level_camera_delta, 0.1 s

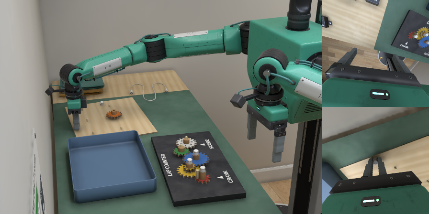R -334 808 1588, 0 100 0, -13 0 99, 16. L 249 572 1003, 0 100 0, -33 0 95, 110. Base. Camera 1630, -1 42 91, 100 1 0

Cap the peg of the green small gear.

R500500500500500500484 L500500500500500500500
